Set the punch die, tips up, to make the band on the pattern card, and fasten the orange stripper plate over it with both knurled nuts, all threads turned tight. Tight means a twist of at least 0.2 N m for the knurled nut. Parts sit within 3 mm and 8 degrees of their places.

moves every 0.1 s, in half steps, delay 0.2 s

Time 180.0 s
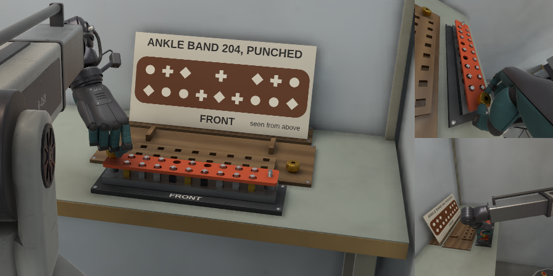C524 R460641537500600501564500423005t517529604i518566605m507533570r493528565l483531557e441588531

R502500499500422500500t499499500
R503500497500408500500t498495500i499505500m500500501r500500501
R503498497500396498500t498493501i499506500m500501508r499501505l500500502
R504498499500392498500t500495500m500502509r499501505l500500509
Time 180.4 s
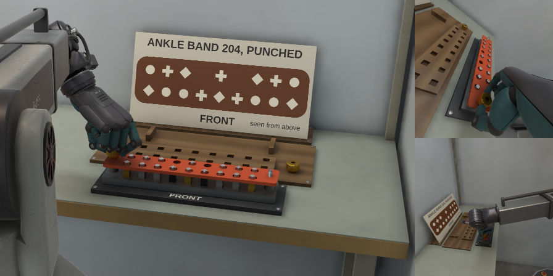C524 R460641537500600501592501462008t517527605i518567605m507533570r492528564l483531557e436588521

R504500499500390500500t501499500m500502509r499503507l500500506
R504500499502392500500t501501499m499502508r500502507l499501509
R502498499502392500500m499502507r500501506
R502498500502392500500r500500504l500501504
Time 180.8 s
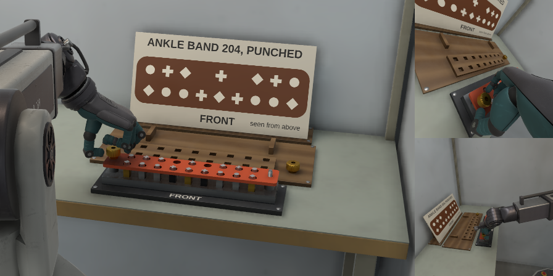C524 R461641537500600500592500540017t516522605i517573605m507535580r492530572l483531563e437587500

R504498501502392500500l500501502
R504498501504396501500m500500502l500501502
R505500503504404501500
R505500503501404502500r500500501
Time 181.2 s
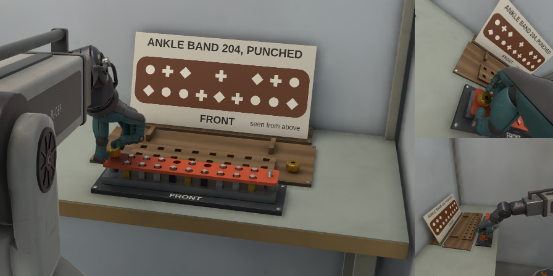C524 R461641537500600499535501594017t517523604i517573605m506536585r492531577l482532569e451587486

R503500503500400502500l500500501
R501498502501396502500
R501500504501392502500
R501500504500392502500
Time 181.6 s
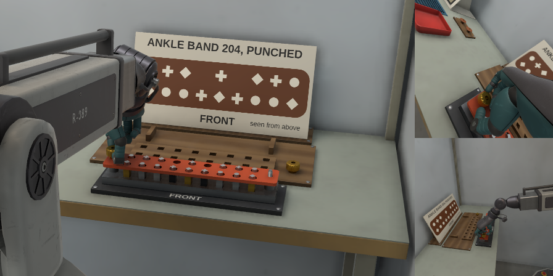C524 R461641537501600500463501593017t517523604i517573605m506536587r492531578l482532570e467587487

R501498502499392504500
R501498502499390504500
R501500502498392501500
R500500500498392501500
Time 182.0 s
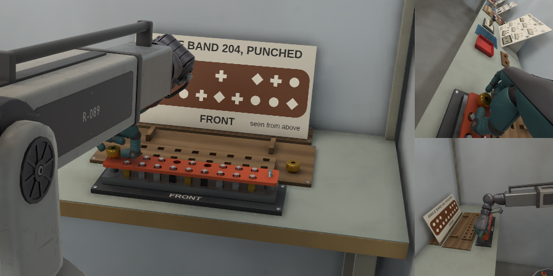C524 R461641538501600501408500538017t517523604i517573605m506536587r492531578l482532570e480588503

R500500500498390501500
R500498500498400500500
R500498500498418500500
R500498500498446500500
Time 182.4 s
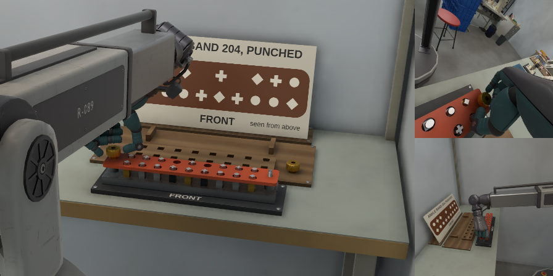C524 R460641538500600502408501460017t517523604i517573605m506536587r492531578l482532570e480588525

R502498500498476500500
hold
hold
Rt500502500i500498500
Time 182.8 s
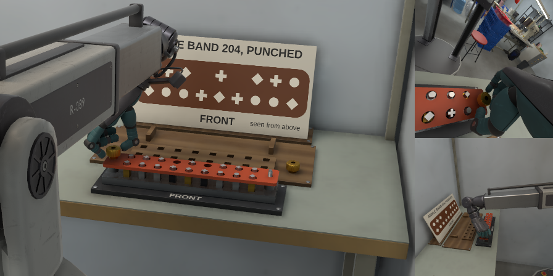C524 R460641538500600501426501433017t517523604i517573605m506536587r492531578l482532570e474588534

Rt501505500i501495500
Ri501495500
Ri501495500
Ri500495499
Rt500502500i500495499
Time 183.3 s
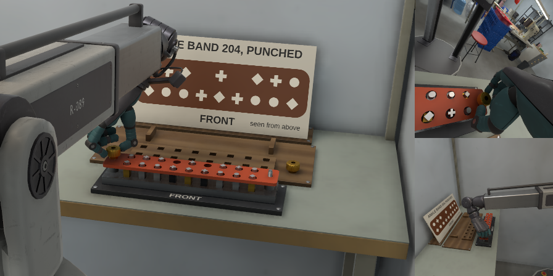C524 R460641538500600501426501433011t518527604i518569606m506536587r492531578l482532570e474588534

Rt500502500i500499500
Rt500503500
Rt500501499i501496498m500500499r500500499
Rt500505497i501491496m500499497r500499497l501499497
Rt501509495i502487493m500498496r500499496l502499496
Rt501510496m500498496r500499496
R502500500500504502500t501512496i502488494m500498496r500499496l502500496
R502500500498520501500m501498496r500499496l501499496
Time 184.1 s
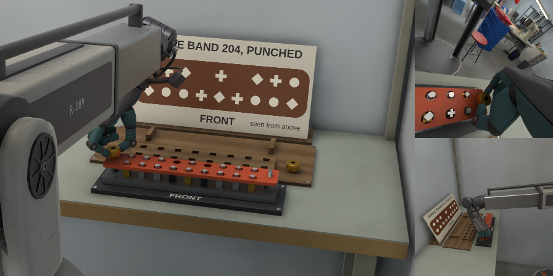C524 R460641538500600501426501433006t518529604i518565605m506534583r492530575l483531567e474588534

R502500500498538500500t501511495m501499496r500499496l501499496
R504500501500556500500m500499496r500499496l501499496
R504500501501574502500m500499496r500499496l501500497
R504500499501592502500m500499496r500499496l500500497
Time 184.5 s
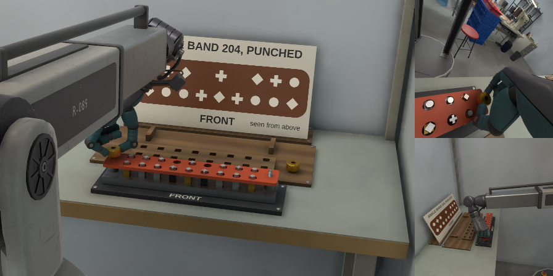C524 R460641538501600500414501449004t517529604i518565605m507532579r492529571l484530562e476588532

R504500499500604500500m500499496r500499496
R504500499500606500500
R504500499501610502500m500500497r500500497l500501499
R504500499502610500500
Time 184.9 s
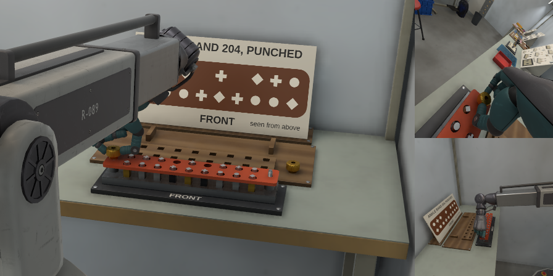C524 R461641538501600500401501517004t517529604i518565605m507531574r492528567l483530558e482588516

R503500497502608500500
R503500497502608499500m500501498r500501498
R503500497502610499500
R503500497502604499500
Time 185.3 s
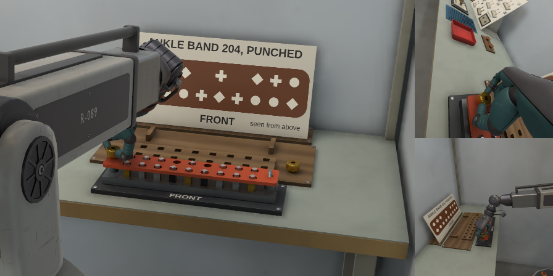C524 R461641537499600499445500583004t517530604i518565605m507531571r492528565l483531557e476587495

R502500499502596499500
R500500498502594499500
R500500498502594499500
R500500498501596496500
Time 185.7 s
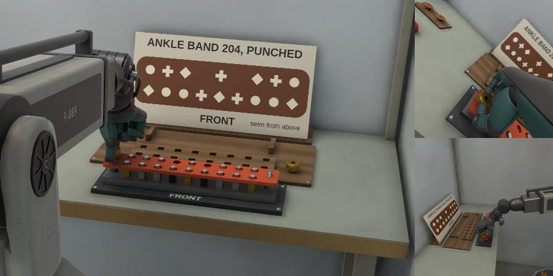C524 R461641537499600500518500598004t518530604i518565605m507532570r492528565l483531557e460587484

R500500498499604496500
R500500500499608498500
R502500500500610498500
R502500500499608498500
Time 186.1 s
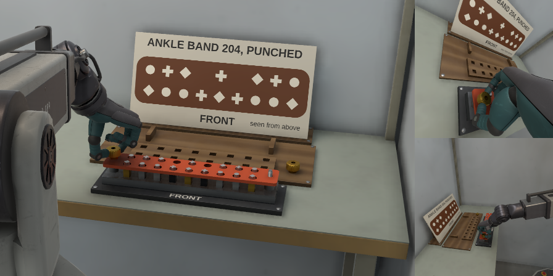C524 R461641537499600501580501559004t517530604i518565605m507532570r492528565l483531557e444587490

R502500500497610497500
R502500500497610497500
R501500502498610500500
R501500502498600500500
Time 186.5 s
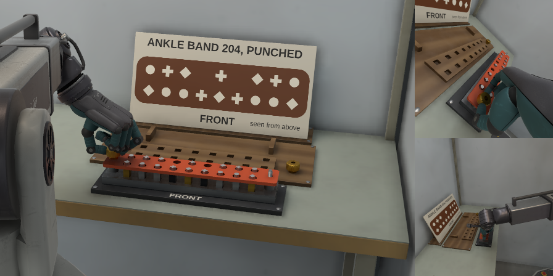C524 R460641537500600502598501482004t517529604i518565605m507532570r492528565l483531557e435588509

R502500500496586499500
R502500500496558499500
R504500501498526501500
R502500500498508501500
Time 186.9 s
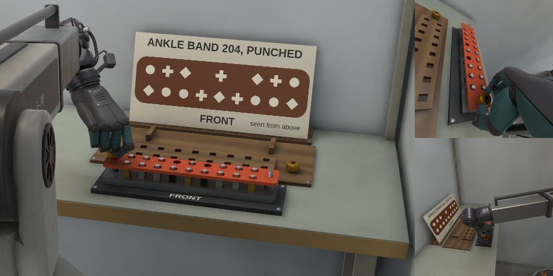C524 R460641537501600502564501424004t517529604i518565605m507532570r492528565l483531557e439588528

hold
hold
R502500499500496500500t501506497i501494497
R504500499500490500500t499500500i500499500r500500501
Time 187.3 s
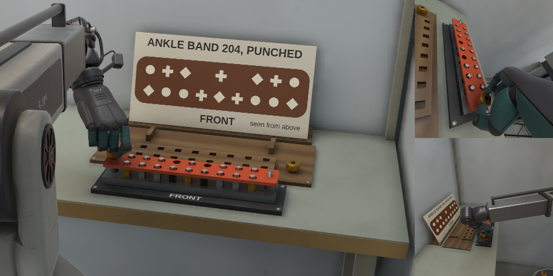C524 R460641537500600501559500419004t517530604i518565605m507532570r492528565l483531557e441588531

R504500499498474500500t500499500i500501500r500500501
R502500499498458500500t500499500r500500499
R502500499500440500500t500499500i500501500r500500499
R504500499500424500500t500498500i500501500
